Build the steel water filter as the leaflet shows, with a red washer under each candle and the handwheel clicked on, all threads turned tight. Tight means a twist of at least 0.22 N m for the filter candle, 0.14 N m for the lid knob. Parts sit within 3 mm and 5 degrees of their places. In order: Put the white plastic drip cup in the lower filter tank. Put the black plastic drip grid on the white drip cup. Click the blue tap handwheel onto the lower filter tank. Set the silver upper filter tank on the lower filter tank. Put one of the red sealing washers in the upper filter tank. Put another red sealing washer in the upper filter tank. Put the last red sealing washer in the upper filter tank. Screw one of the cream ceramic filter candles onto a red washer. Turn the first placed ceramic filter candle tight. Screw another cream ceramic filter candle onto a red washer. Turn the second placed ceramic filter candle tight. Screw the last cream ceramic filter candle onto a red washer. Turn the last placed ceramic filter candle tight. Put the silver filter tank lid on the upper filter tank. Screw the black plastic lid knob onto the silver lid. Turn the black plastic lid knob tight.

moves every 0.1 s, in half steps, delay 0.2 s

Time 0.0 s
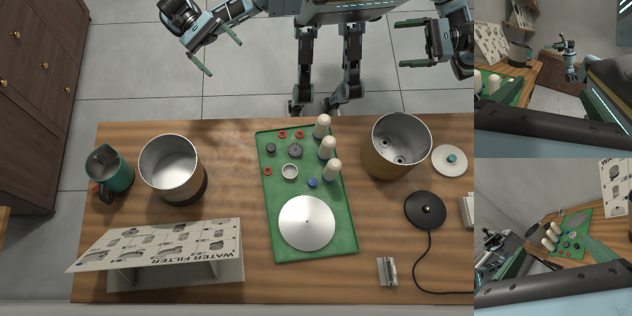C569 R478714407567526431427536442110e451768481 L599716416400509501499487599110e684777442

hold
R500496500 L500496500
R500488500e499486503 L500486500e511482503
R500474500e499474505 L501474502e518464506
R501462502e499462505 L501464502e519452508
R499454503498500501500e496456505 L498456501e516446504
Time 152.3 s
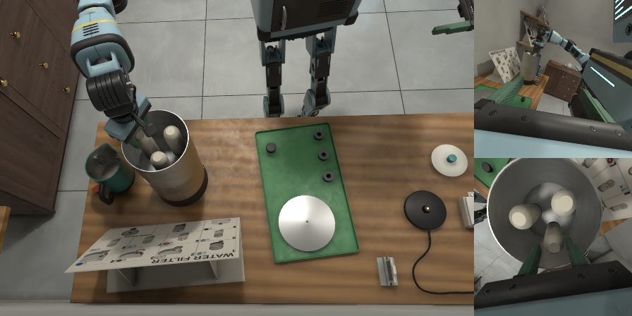C569 R425708347500600500464500407048e411660422 L599671406401509489487487598110e671720465

R500502500500498500460
R501502502500500500490
R501502502500500500490
R501502502500500500490
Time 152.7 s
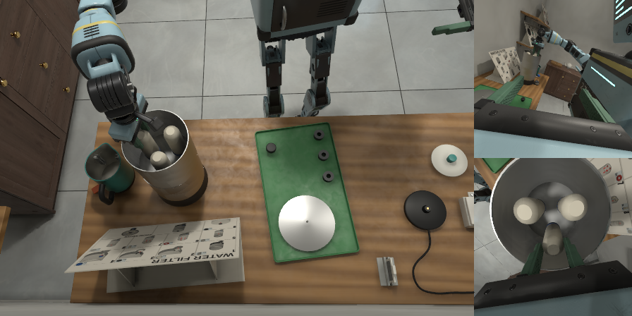C569 R425710347500600499478499403041e410661422 L599671406401509489488487598110e671720465

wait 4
R501506502500518500500
R501512502500540500500
R501512502500570500500
R501512502500594500500
R501512502500606500500
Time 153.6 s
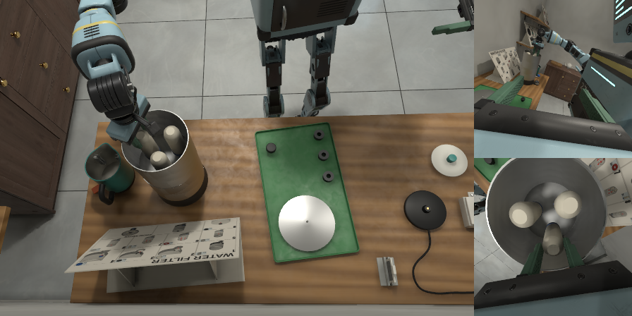C569 R425710346500600499459499409041e411661422 L599671406401509489488487598110e671720465

R502512503500608500500e498500504
R502512503500608500500e499494505
R502512503500608500500
R503512505500610500500
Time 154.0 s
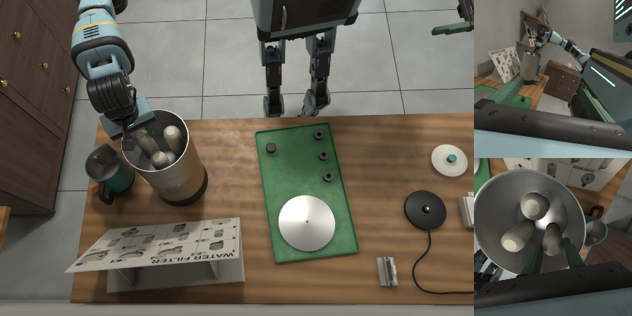C569 R425710346500600500411500454041e411660421 L599671406401509489488487598110e671721465

R503512505500610500500
R505512504502608499500
R505512504502608499500
R507512503501608497500e500496500
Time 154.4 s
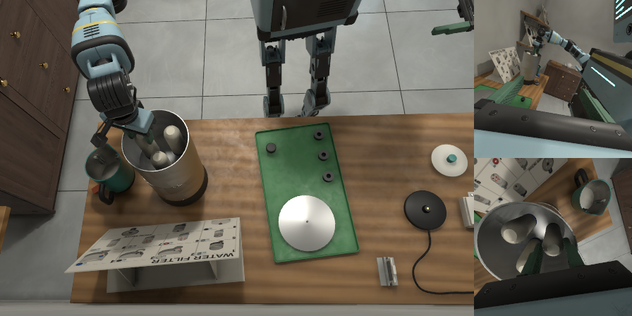C569 R424710346499600499405500532041e411660422 L599671406401509489488487598110e671720465

R507512503501608497500e502492499
R507512503501608497500
R508512502501608497500
R507512500498610497500
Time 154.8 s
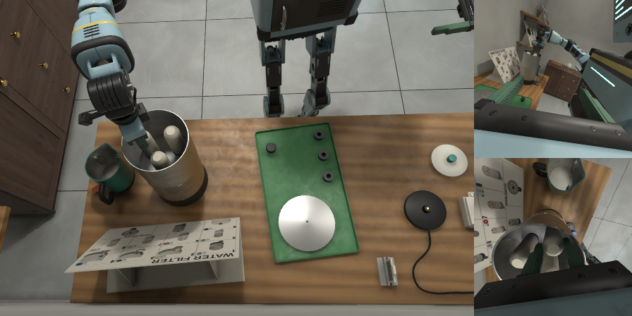C569 R424710347498600500465500594041e411659422 L599671406401509489488487598110e671721464

R507512500498610497500
R509512499499608498500
R509512499497604499500e498498504
R508512498497582499500
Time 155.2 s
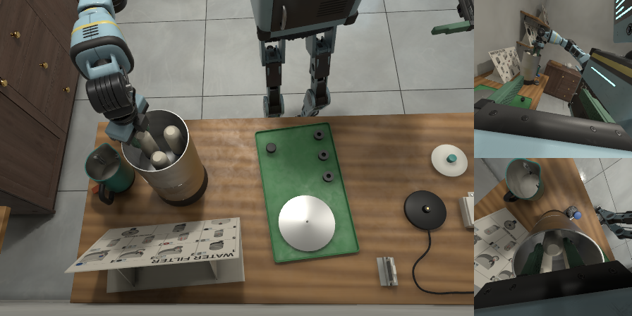C569 R424710347500600501543499590040e411659422 L599671406401509489488487598110e670720465

R505512497497554499500
R505508497500528500500
R507502496500510500510
R507502496498502501507
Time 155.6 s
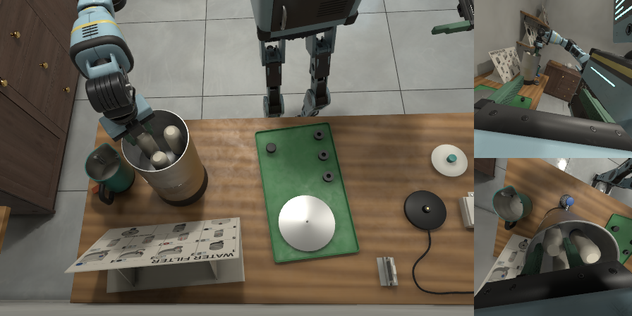C569 R424710347500600501581499559040e411659422 L599671407401509489488487598110e671720465

hold
hold
R498496501499496498500
R498488501500472500500
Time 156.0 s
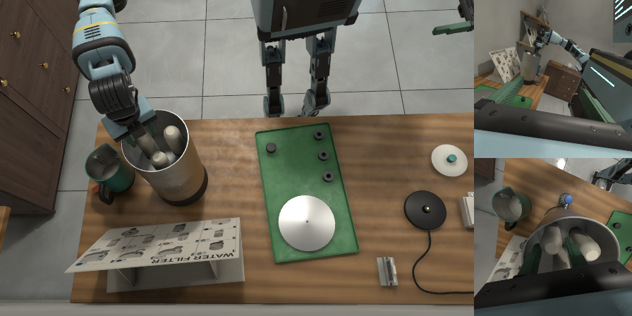C569 R425710346500600500584500555047e411659422 L599671406401509489487487598110e671720464

R500480500500444500500
R502486499502416499500
R500496500503398501500e502498499
R500502500500388500500
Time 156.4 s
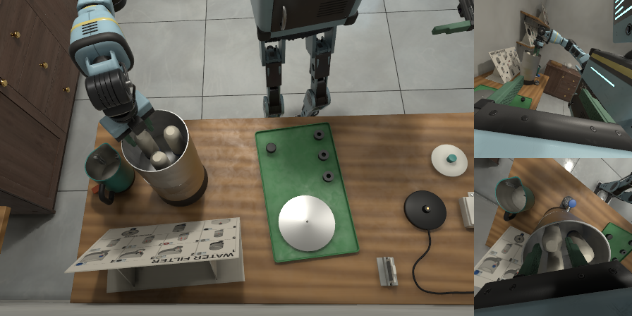C569 R425707347500600500564500577047e411658422 L599671406401509489487487598110e671720464

R500500500500386500500
R500500500500386500500e501500497
R500502500503386501500
R500502500500386500500
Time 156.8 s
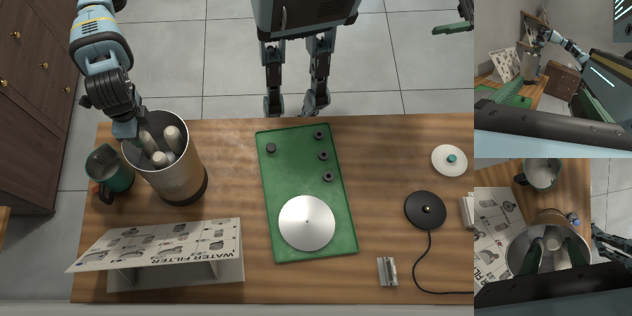C569 R425707347500600500498500600047e411659422 L599671406401509489488487598110e671721464

R500504500500386500500
R500500500500386500500e500498500
R500500500503388501500
R500500500502388499500
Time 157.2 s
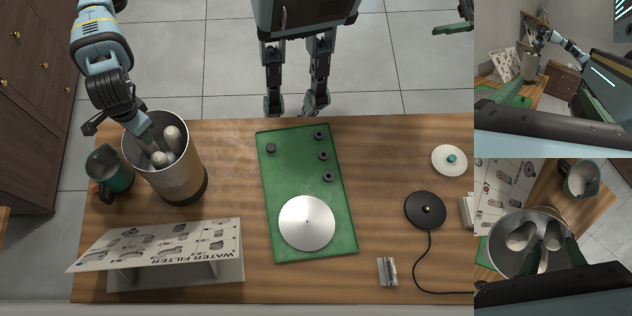C569 R425707347500600500417500556047e411660422 L599671406401509489488487598110e671720465

R500502500502386499500
R499500498500386500500
R500502500500386500500e500496500
R500508500500386500500
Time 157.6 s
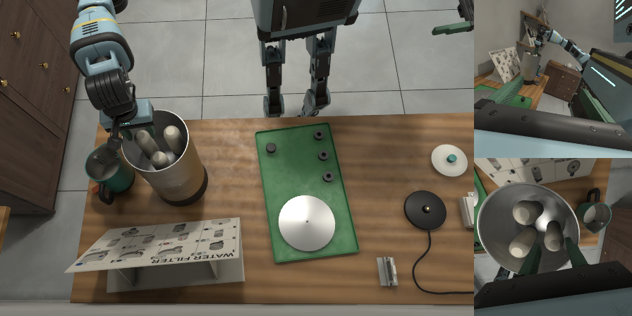C569 R425707347500600500401500486047e411660422 L599671406401509489488487598110e671720465

R500512500500392500500
R500514500500428500500
R500510500500466500460
R500506500500490500460
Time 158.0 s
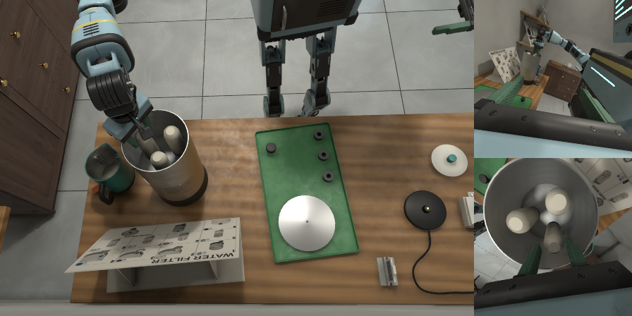C569 R425709347500600499450499413047e411660422 L599671406401509489488487598110e671720465

R501504502502498499460
hold
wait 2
R503508501502518499500
R503512501502540499500
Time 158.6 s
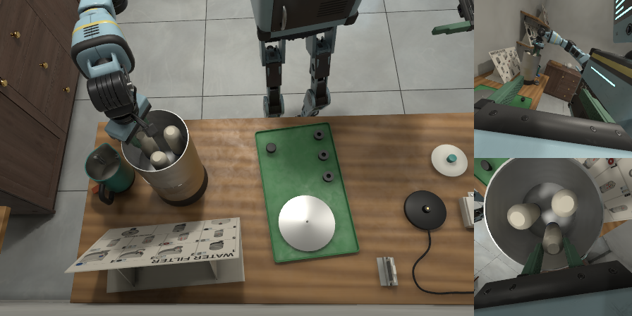C569 R425709347500600499458499409039e410661422 L599671406401509489488487598110e671720465

R501514502502570499500
R501514502500594500500e500496500
R501514502500604500500
R502514503500606500500
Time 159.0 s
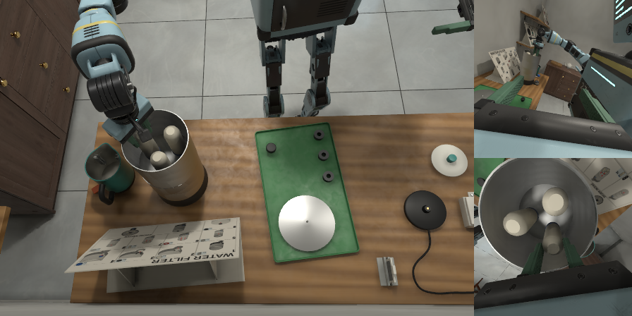C569 R425710347500600499434499425039e411661422 L599671406401509489488487598110e671720465

R502514503500608500500
R504514502500608500500
R504514502502608499500
R505514504502608499500e500498500
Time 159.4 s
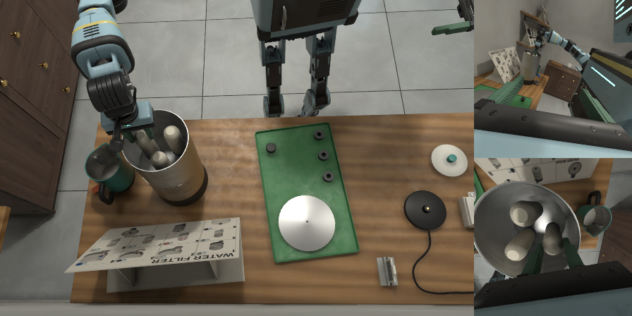C569 R424710346499600499400499492039e411660422 L599671406401509489488487598110e671720465

R505514504501608497500e499494503
R507514503501608497500
R507514503501608497500
R507514503499606498500
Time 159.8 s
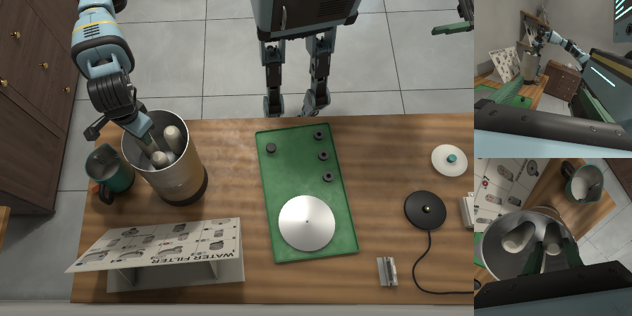C569 R424710346499600500424499565039e411659422 L599671406401509489488487598110e671721465

R508514502499606498500
R507514500498608497500
R507514500498608497500e498498504
R507514500496602498500
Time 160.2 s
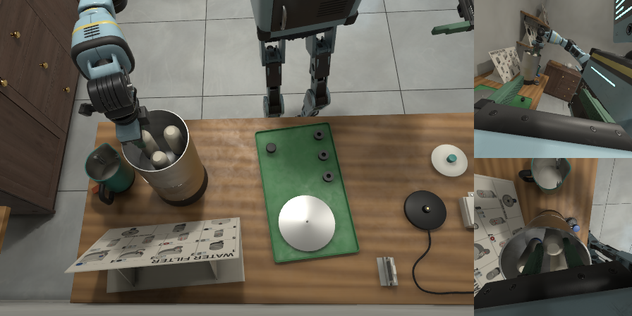C569 R424710347498600501492499600039e411659421 L599671406401509489488487598110e671720465

R507514500497574499500
R506514499499544498500
R506514499500528500500
R508514498500520500500
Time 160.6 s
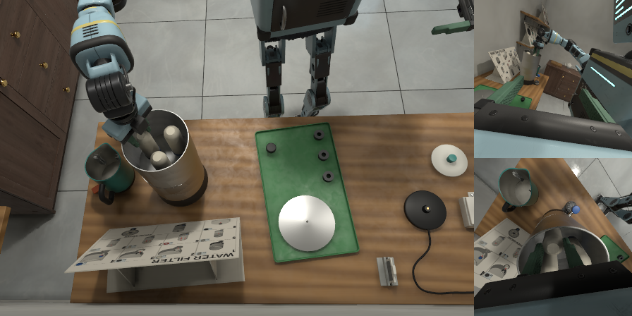C569 R424710347500600501557500582039e411659422 L599671406401509489488487598110e671721464

R506514499500514500500
R506514499499508498500
hold
hold
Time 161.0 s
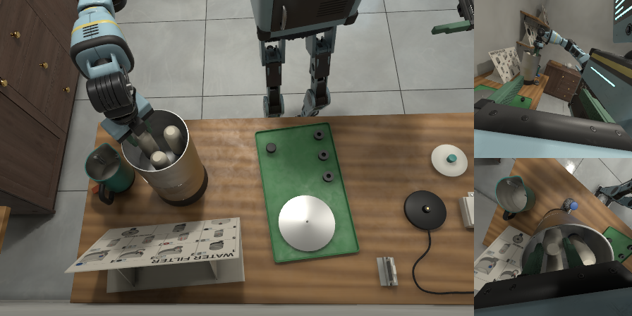C569 R424710347499600501567500574039e411659422 L599671407401509489488487598110e671720465

R506508499
R506504499500502500500
R502502499499506498500
R497502499499508498500
R496502500500508500500
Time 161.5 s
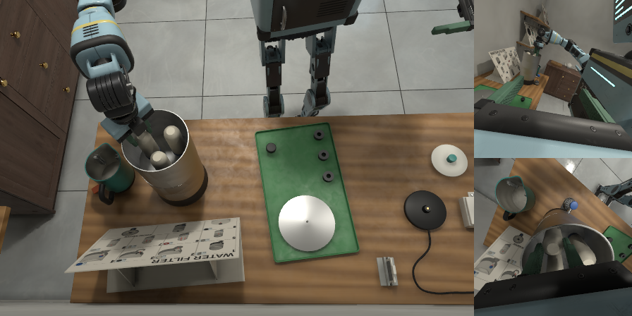C569 R424710347499600500568500574039e411659422 L599671406401509489487487598110e671721464

hold
hold
hold
hold
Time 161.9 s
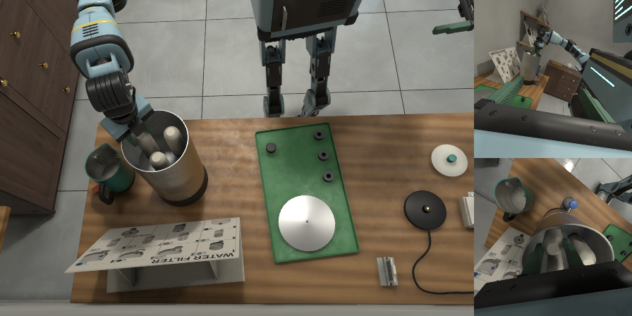C569 R424710347500600500570500572039e410659422 L599671406401509489487487598110e671720464

R498502501500502500510
R498502501500502500508
hold
hold
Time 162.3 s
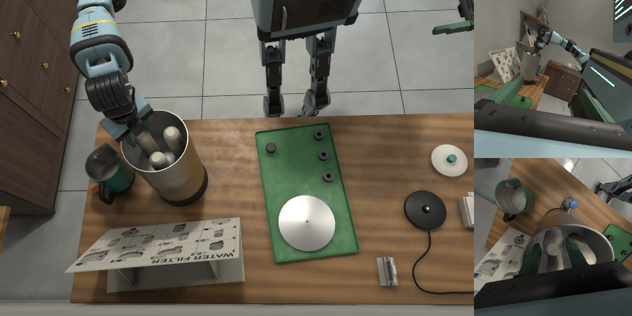C569 R424710347500600500570500571049e410659423 L599671406401509489488487598110e671720464

hold
hold
hold
R500476500
R503448498
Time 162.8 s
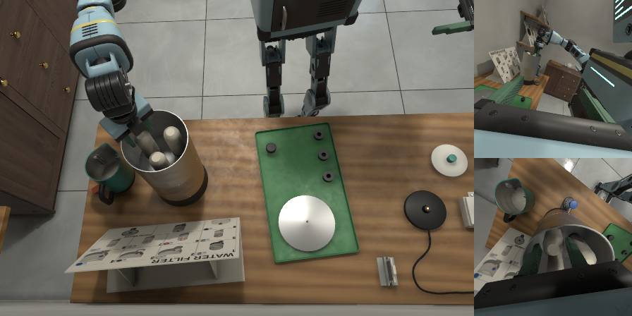C569 R424710347500600500571500571047e410659423 L599671406401509489488487598110e671720464

R515438491500492500500
R532446483499480498497
R562462472495460496500e526472470
R589476458493442492494e536472462
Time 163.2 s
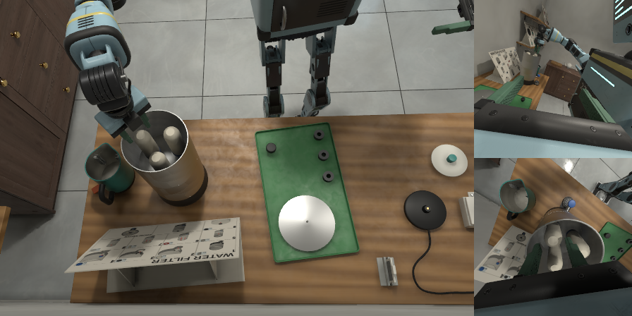C569 R424703347500600500570500571047e412657421 L599671406401509489488487598110e671720464

R607486452490432492500e541476456
R613494448487428494497
R614508450484428493500
R611528452482428494497
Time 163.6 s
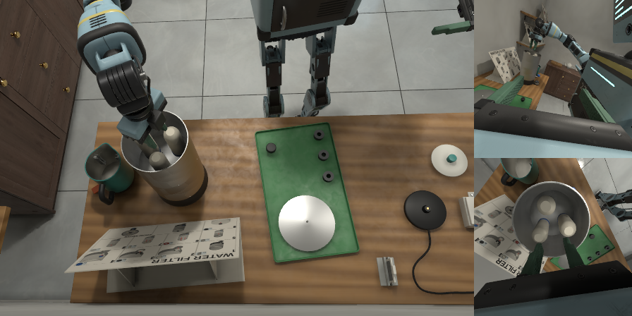C569 R439695340505600496543501590040e419651414 L599671406401509489488487598110e671720464

R604546456481432495500
R600562461476436496500
R595574464476438496500
R590580467475442497495
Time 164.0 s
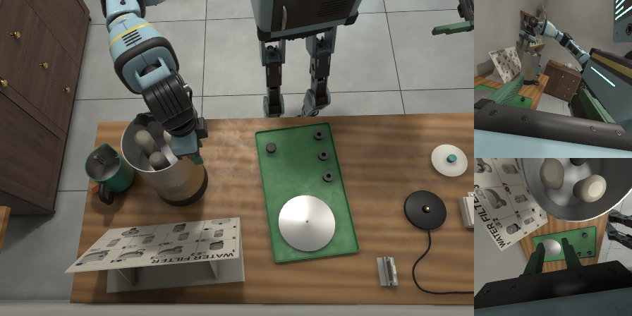C569 R463698329512599489490512599034e428652404 L599671406401509489488487598110e671720465

R587584466474444499500e527532472
R587584466474444499500
R587584466472446500500
R585584467469446502495
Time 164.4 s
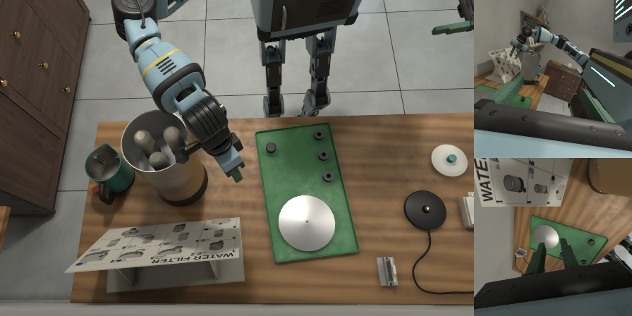C569 R486716320522595478445531578029e434659397 L599671406401509489487487598110e671720465

R584582468467446503500
R585584470464444506500
R581590472459442509500
R577592477454438509497
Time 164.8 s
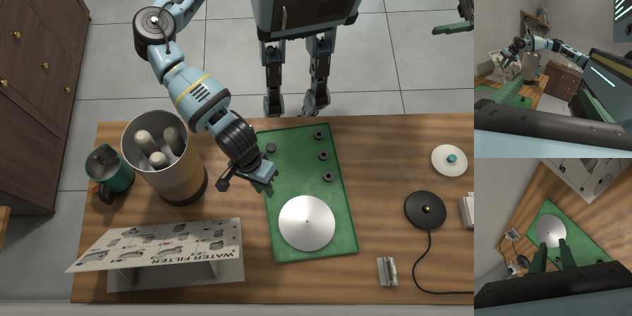C569 R505733313530590469419542541024e443668390 L599671406401509489487487598110e671720464

R570596481446436511500e538562489
R563596485438434514500
R555596490433436517500
R544592495432442520500
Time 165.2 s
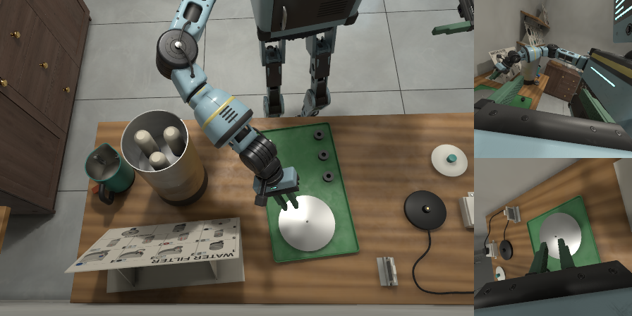C569 R522753308541580457409539486021e453682386 L599671406401509489487487598110e671720464

R532572499445454517500
R519548500461468512500
R506522499477484505500
hold
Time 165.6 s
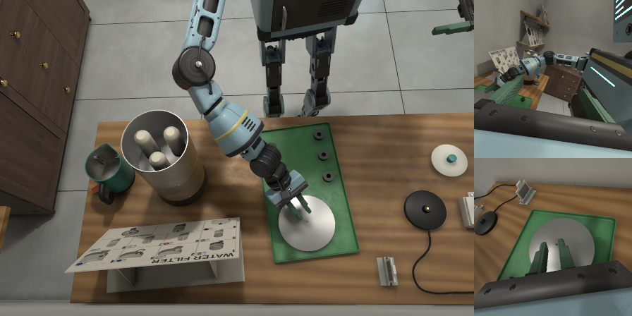C569 R532772307552564444422508437021e460696387 L599671406401509489487487598110e671720465

hold
hold
hold
hold
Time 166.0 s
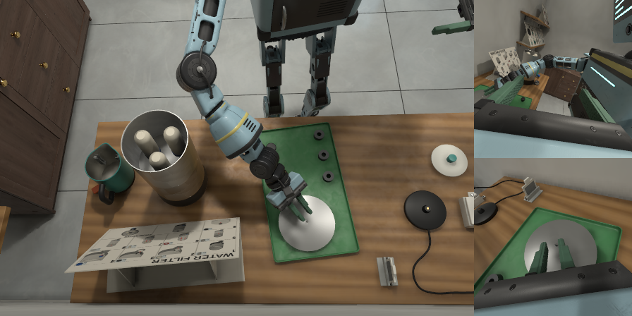C569 R533774307555560441427500432021e460702388 L599671406401509489487487598110e671720465

hold
R503516493501500502500
R505530485
R510528482501500502500
R509518483
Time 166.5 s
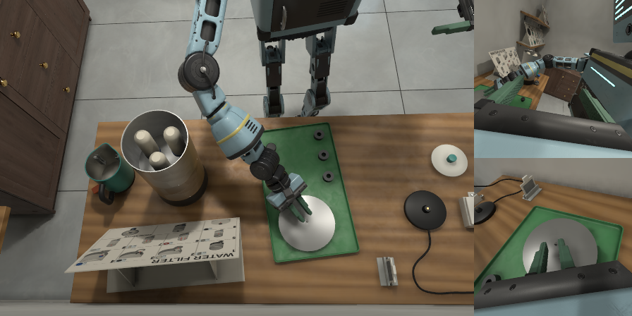C569 R533777306555560442427500432021e462701388 L599671406401509489488487598110e671720464

hold
R500502496
hold
R500502500500500500479
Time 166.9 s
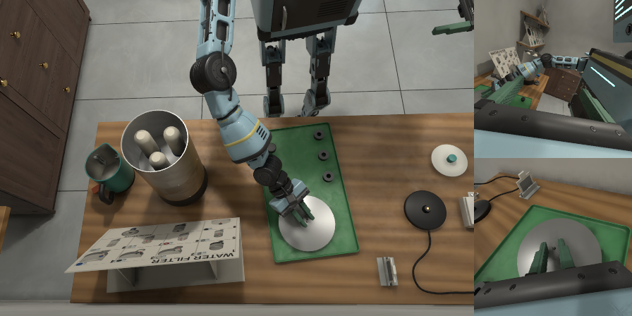C569 R535779303554560442427500432021e472699385 L599671406401509489488487598110e671720464

hold
hold
hold
hold
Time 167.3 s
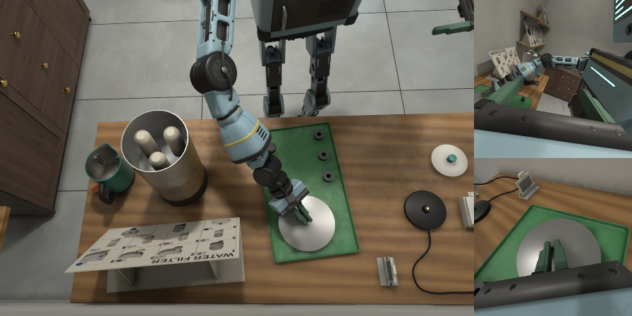C569 R535779303554560442427500432007e472699385 L599671406401509489488487598110e671720465

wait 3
R498474501
R497442502500502500500
R485406502500506500500e421470508
R471390510500508500500e414462512
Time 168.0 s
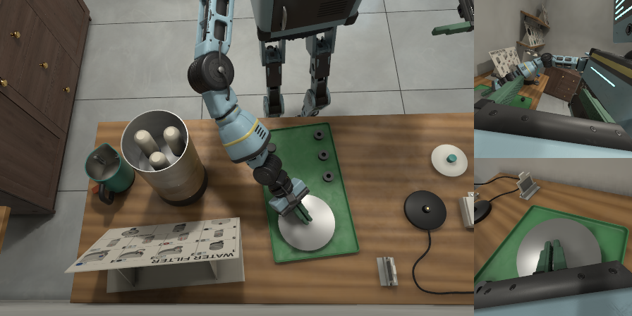C569 R534776303554561442427500432005e470698385 L599671406401509489488487598110e671721465

R462378511500510500500e416452516
R461374512500512500500e424442518
R459378513500512500500e436438518
R459378513500512500500e442438521
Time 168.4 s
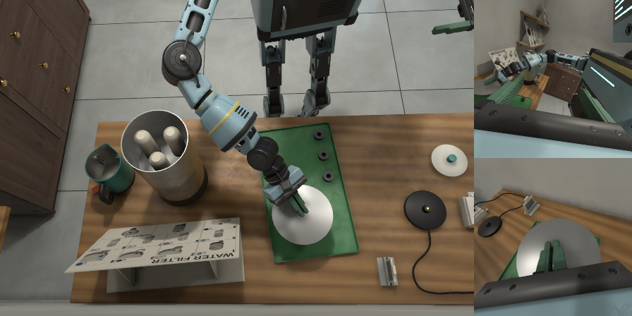C569 R528753305549561438422500437005e453691388 L599671406401509489487487598110e671720464

R457378514500514500500e451438523
R455380515500514500500e453440523
R449382517500514500500e454444528
R442388521501514502500e452450533
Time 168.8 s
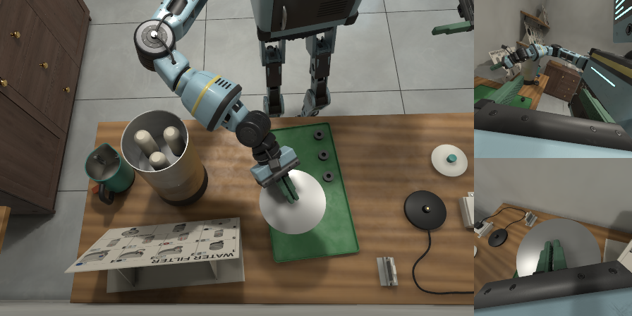C569 R519727308543561434416499446005e440678392 L599671406401509489488487598110e671720465

R433390524500516500500e449454543
R423402530500516500500e447464548
R410416536500516500500e442474558
R401428541500516500500e438482568
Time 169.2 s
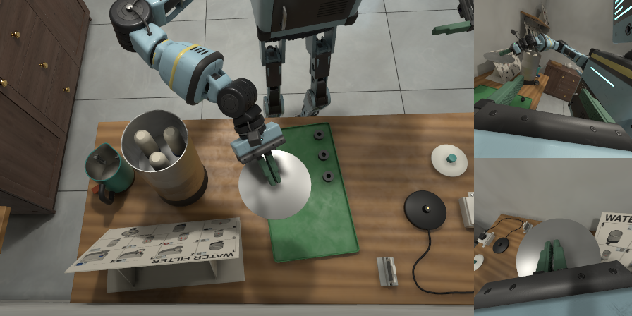C569 R506703313535561429411499455005e429667400 L599671406401509489488487598110e671721464

R394442545500516500500
R387458549500516500500
R384474551500516500500
R383484554500516500500
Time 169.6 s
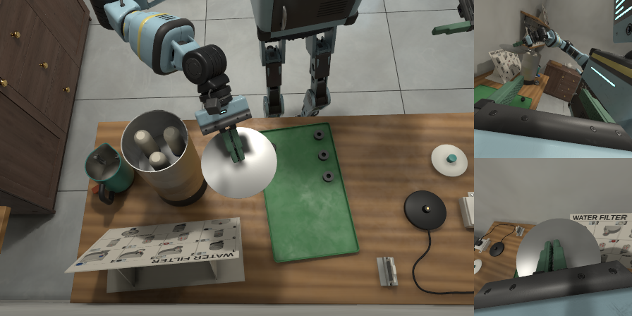C569 R484689323527561426406499466005e416663413 L599671406401509489488487598110e671720465

R381494555502516499500
R381500555500514500500
R380506553500514500500
R382506552500514500500
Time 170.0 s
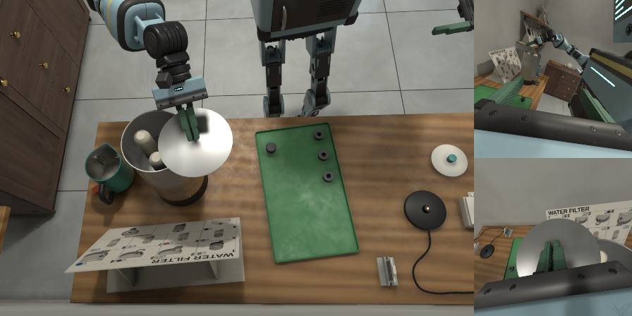C569 R459686335518561423403500477005e404669433 L599671406401509489488487598110e671720465

R383506554500514500500e481540593
R383504554497514499500e491544590
R386506555497512499500e498540585
R393506551500512500500e501532572
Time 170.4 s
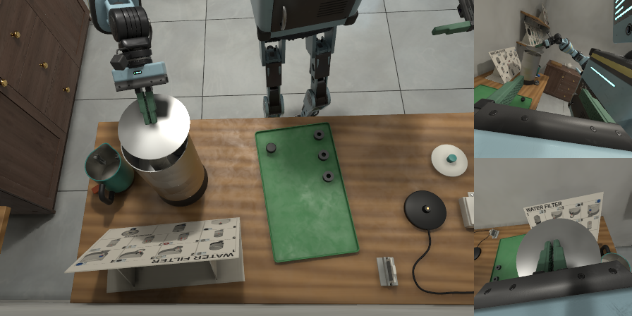C569 R433688347510561421401500487005e398677454 L599671406401509489487487598110e671721465

R416508539500508500500
R443504525500504500500
R471508513
R490498503500502500500
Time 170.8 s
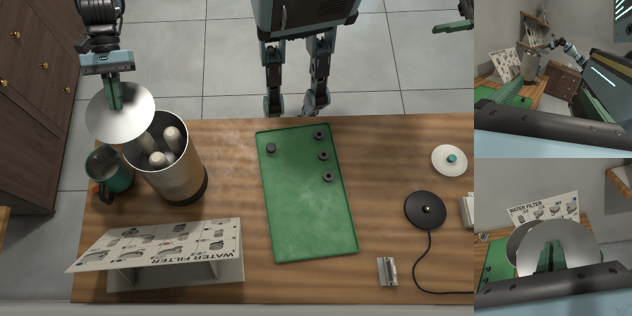C569 R413689356505560420400500494005e398684469 L599671406401509489487487598110e671720465

R500498500
hold
hold
hold
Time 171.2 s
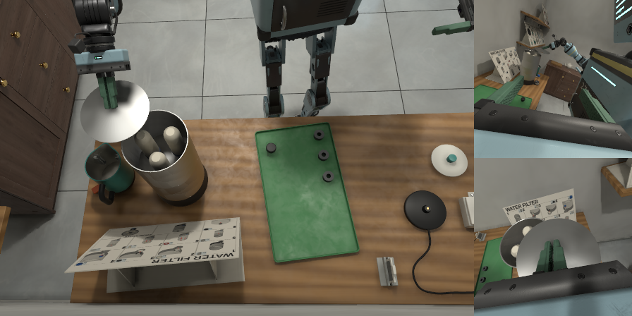C569 R410690357504561421400500495005e398685471 L599671406401509489488487598110e670720465

hold
R522502487
R544504471
R556508461501500502500
R560508457
R563508457
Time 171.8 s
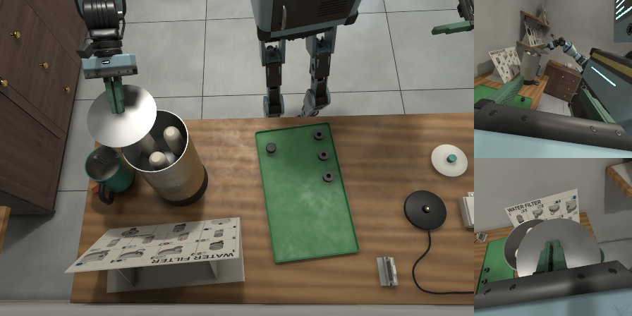C569 R416691353504561421400500495005e398683468 L599671406401509489487487598110e670720465

R561508458500500500500
R553512464
R544514471503500501500
R526520485
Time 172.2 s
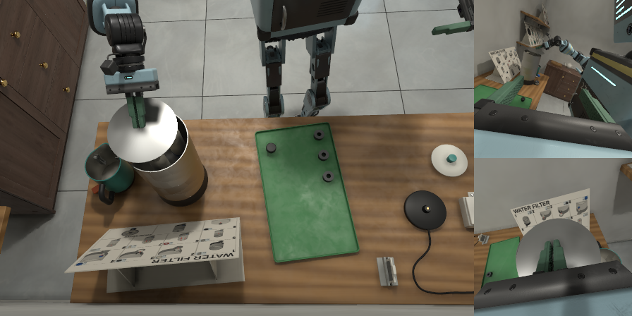C569 R429693344503561421400499495005e398678457 L599671406401509489487487598110e670720465

R510520494
R502512499
hold
R501500502
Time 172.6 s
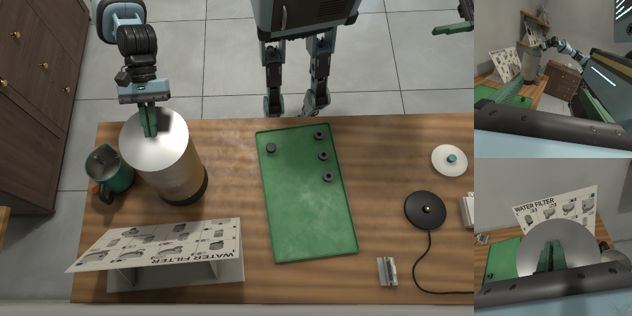C569 R434697341503562422400499495005e398676451 L599671406401509489488487598110e670720465

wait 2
R498500501
R498504501
R500508500
R500510500
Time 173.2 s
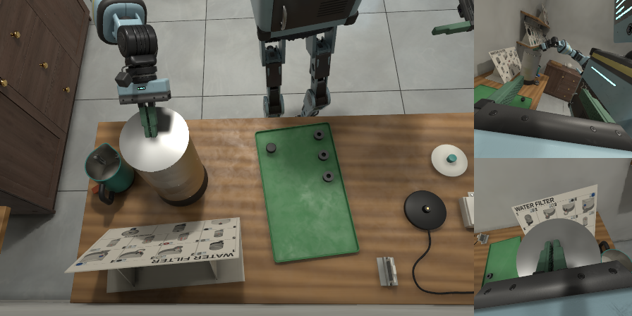C569 R434697341503562422400499495005e398676451 L599671406401509489487487598110e670720465

R500508500
R500508500
R500510500
R498512501
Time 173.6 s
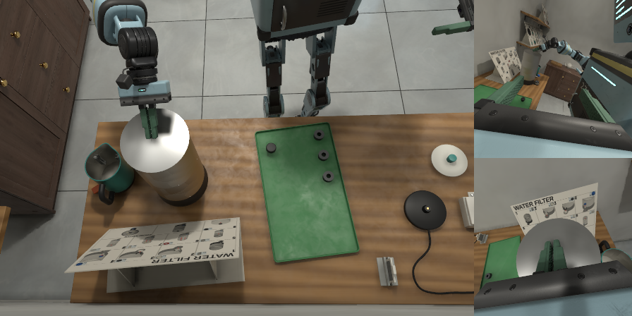C569 R434699341503562422400499495005e398676451 L599671406401509489488487598110e670720465

R500500500
hold
hold
hold
